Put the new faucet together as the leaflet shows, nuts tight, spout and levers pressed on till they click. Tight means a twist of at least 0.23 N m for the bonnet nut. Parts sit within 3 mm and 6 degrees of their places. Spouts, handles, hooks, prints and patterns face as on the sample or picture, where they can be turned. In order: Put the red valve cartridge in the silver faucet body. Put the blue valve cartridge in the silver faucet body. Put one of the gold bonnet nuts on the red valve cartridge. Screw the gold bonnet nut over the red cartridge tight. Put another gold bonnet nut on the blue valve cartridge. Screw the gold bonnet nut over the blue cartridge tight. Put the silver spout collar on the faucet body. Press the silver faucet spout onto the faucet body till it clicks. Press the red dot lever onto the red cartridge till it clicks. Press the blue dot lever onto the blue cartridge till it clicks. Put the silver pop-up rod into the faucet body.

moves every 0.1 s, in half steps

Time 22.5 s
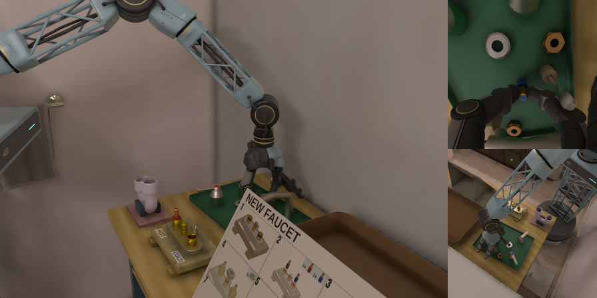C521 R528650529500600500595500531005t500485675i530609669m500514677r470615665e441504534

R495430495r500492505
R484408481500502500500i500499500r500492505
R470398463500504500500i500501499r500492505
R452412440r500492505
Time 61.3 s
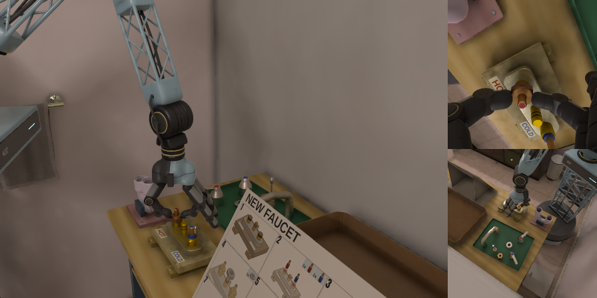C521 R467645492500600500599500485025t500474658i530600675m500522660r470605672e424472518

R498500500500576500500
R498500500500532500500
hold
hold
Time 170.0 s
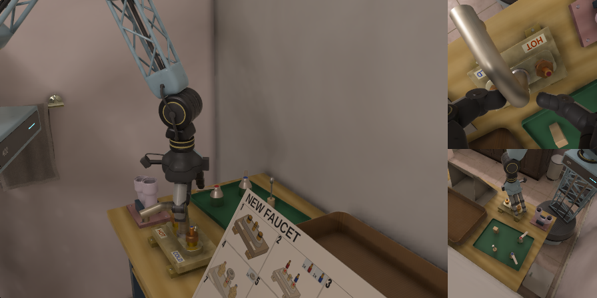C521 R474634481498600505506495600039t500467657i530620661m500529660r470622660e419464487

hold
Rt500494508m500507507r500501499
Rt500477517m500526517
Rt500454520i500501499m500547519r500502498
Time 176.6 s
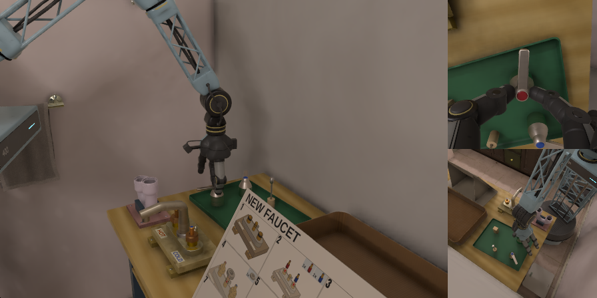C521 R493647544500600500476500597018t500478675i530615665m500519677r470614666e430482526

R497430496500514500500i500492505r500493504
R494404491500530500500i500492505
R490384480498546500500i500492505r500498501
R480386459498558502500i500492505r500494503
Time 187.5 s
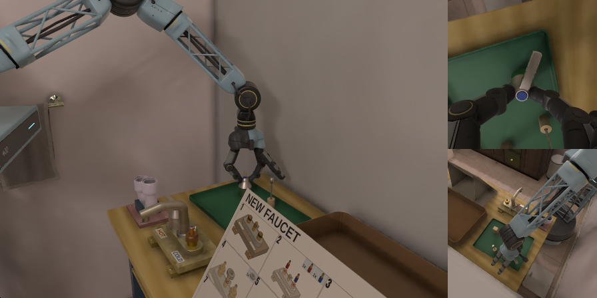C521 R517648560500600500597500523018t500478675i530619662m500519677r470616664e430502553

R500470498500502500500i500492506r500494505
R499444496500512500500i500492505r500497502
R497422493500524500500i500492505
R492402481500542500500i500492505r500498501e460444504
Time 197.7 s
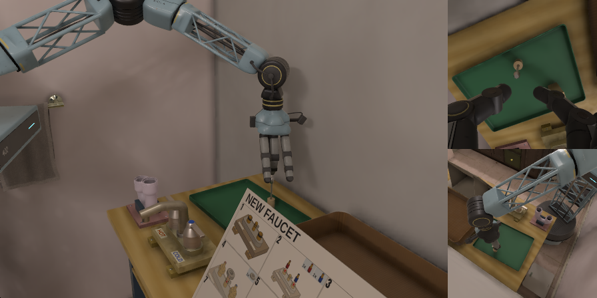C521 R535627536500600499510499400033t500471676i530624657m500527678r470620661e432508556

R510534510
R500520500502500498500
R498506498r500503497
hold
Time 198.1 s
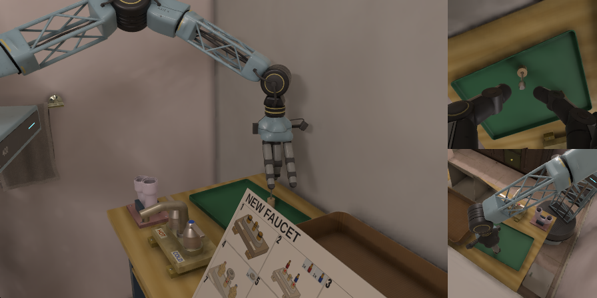C521 R537631538500600500511500401033t500471676i530624657m500527678r470619662e434511555

Rr500503497
Rt500502500m500498500r500507494
R500508500t500501500r500507494
R500516500t500507498i500499501m500489497r500505496
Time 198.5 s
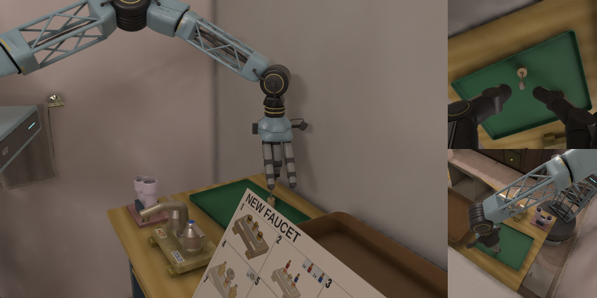C521 R537632538501600500511500401030t500472676i530624657m500526678r470622660e434511555

R500528500t500501500i500500499m500498500r500503497
R498530500t500502500m500496499r500501499
R498528498t500508498i500497502m500488496r500498501
R500520498t500501501i500503497m500502501r500501499
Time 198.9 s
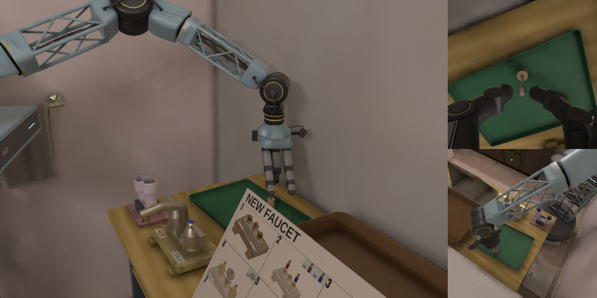C521 R537637538500600500511500401023t500474675i530621661m500521677r470624658e435514555

R500510500t500499501i500503497
Ri500507494
hold
Ri500504497
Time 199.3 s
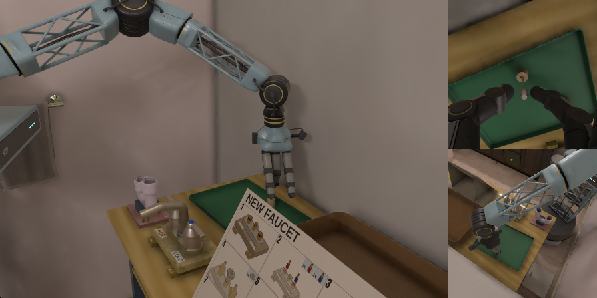C521 R536639538501600500511500401024t500475676i530622660m500523678r470625657e435515555

Ri500503497
Rt500502500m500498500
R499500496t500505500m500494500
R499500494
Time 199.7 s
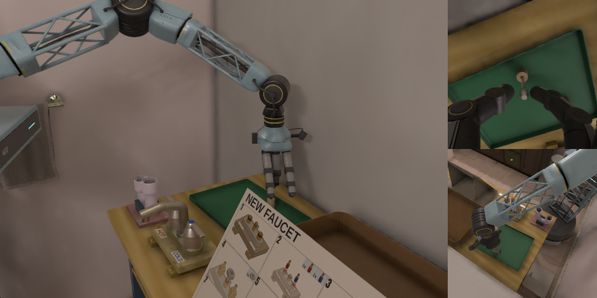C521 R536639538501600500511500401021t500476676i530624657m500521678r470625657e435514555

R499500494t500505500m500494500
Rt500505500m500494500
Rt500505500m500494500
Rt500505500m500494500
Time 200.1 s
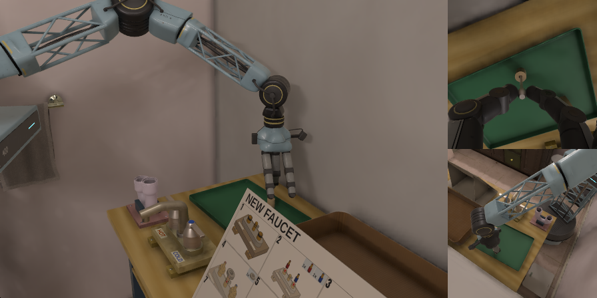C521 R536639537501600500511500401010t500481676i530625657m500515679r470625657e436514555

Rt500504498i500498501m500493497r500499501
R500498500t500507496i500493506m500487493r500493506
R500488500t500511495i500493506m500482491
R500474500i500492506r500492506e494490503
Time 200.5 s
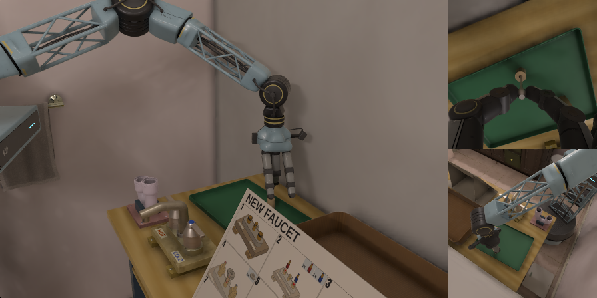C521 R536638537501600500511500401008t500482676i530620661m500513678r470620661e435514555

R498450500t500511496i500492506r500492506e487476505
R495430497i500492506r500492506e482462501
R482410483500498500500i500492505r500492505e475440495
R465406464i500492505r500492505e466424490
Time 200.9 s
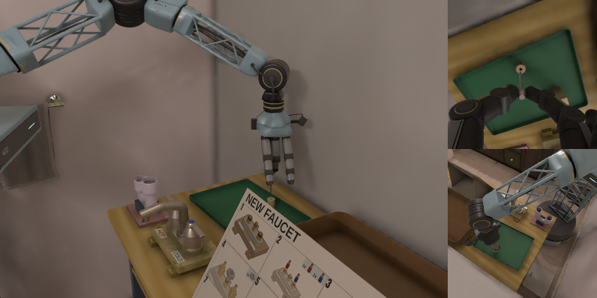C521 R535625536501600500511500401007t500483676i530610668m500513678r470611668e431506555

R442422442500496502500i500492505r500492505e459418488
R422448425500494502500i500492505r500492505
R413476417500494502500i500492504r500492505
R410490412500494500500
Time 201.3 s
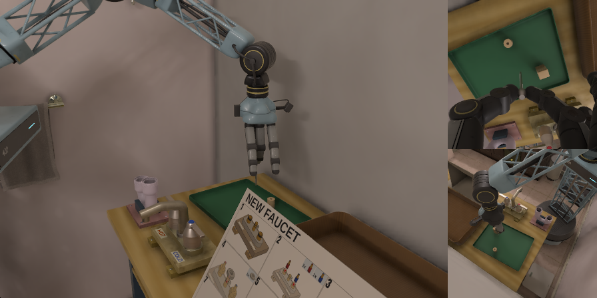C521 R521613522501600501515501401007t500483676i530601674m500513678r470601674e423488551

R410498412498494502500i500495502
R408500412498496502500e472448473
R410502413498496502500e474452470
R410502412498494500500e477454464
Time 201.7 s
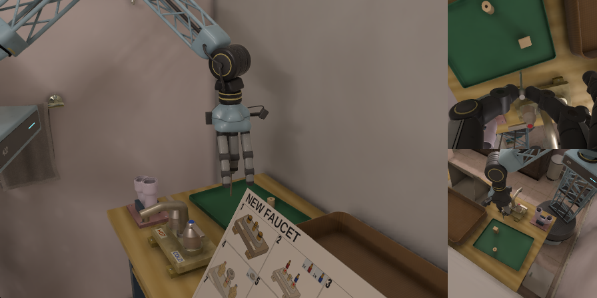C521 R502613504501600501518501402007t500483675i530596675m500513678r470598676e416476545

R410504412498494500500e480456459
R412510415500496502500e486462458
R425522429500496502500
R444534444
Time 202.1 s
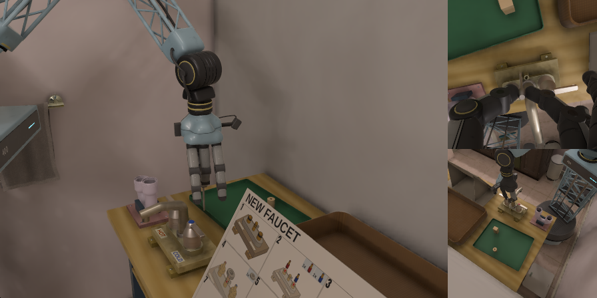C521 R484615487501600501522501402007t500483675i530596676m500513678r470598676e413468535

R468536470
R488532490
R500518500
hold
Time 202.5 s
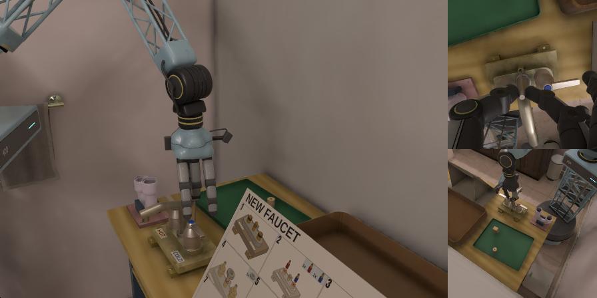C521 R480621483501600501522501403007t500483675i530596676m500513678r470598676e416469533

R500500500
hold
R500500500498500500500
R500502502496500501500
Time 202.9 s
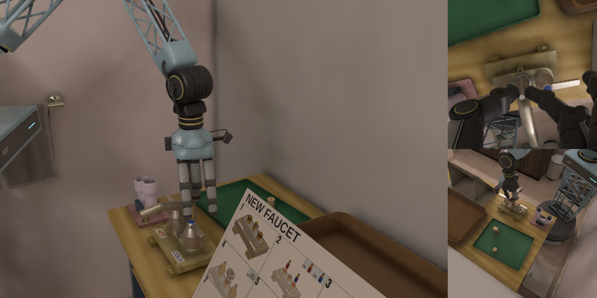C521 R480622483500600500522500403007t500483675i530596676m500513678r470598676e416470533

R503502506494500501500
R503504507494500501500
R503504507494500501500
R501508504
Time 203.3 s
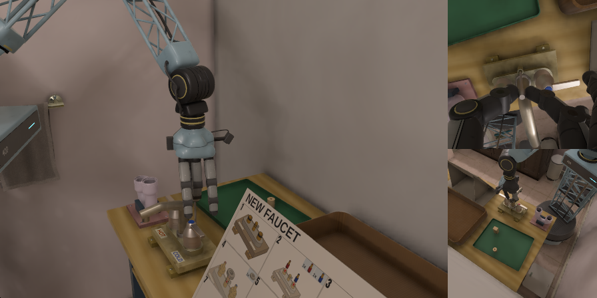C521 R481622484500600496522497403007t500483675i530596676m500513678r470598676e416472537

R500510502498500500500
R500512500
R500510498
R500510500
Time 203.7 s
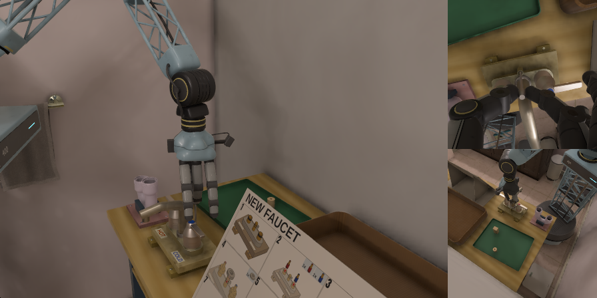C521 R481624484499600495522496403007t500483675i530596676m500513678r470598676e417473538

R500510500
R500510500
R500512500
R500512500
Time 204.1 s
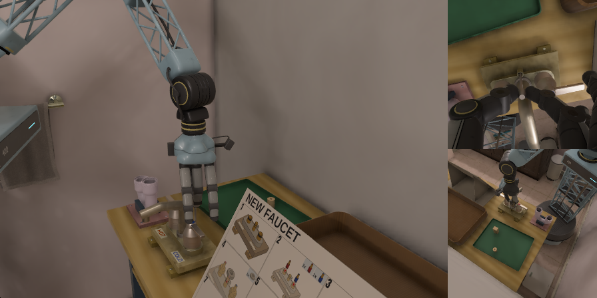C521 R481627484499600495522496403007t500483675i530596676m500513678r470598676e419474538

R500512500
R498510500
R498510498
R500510498
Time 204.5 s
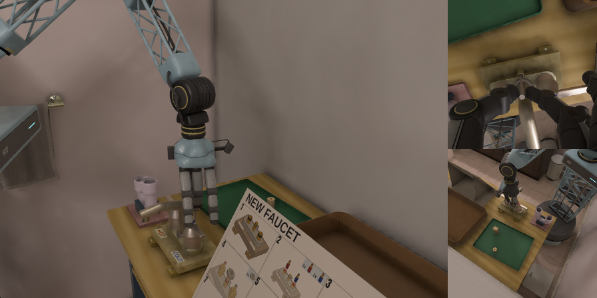C521 R481629484499600496522496403007t500483675i530596676m500513678r470598676e420475537

R500512500
R500512500
R500510500
R500510500
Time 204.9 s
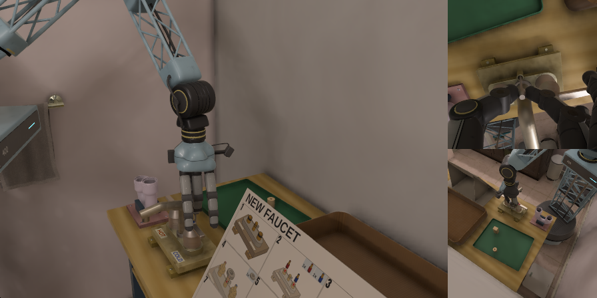C521 R481631484499600495522496403007t500483675i530596676m500513678r470598676e421476537

R500512500
R500500500
hold
hold
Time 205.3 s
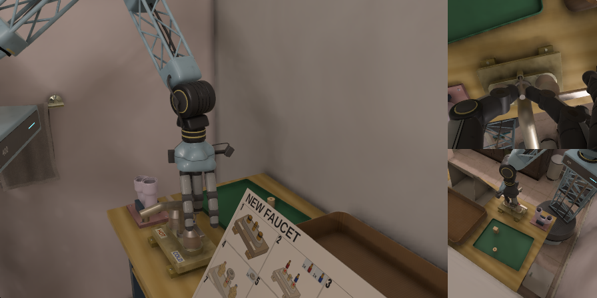C521 R481631484499600495523496403007t500483675i530596676m500513678r470598676e421476537

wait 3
R500500500t500508497i500499501m500487495
R500498500t500503499i500499500m500495499
Rt500499500i500500499m500501500
R498496500i500501500
R498484500t500499500i500501500m500500499
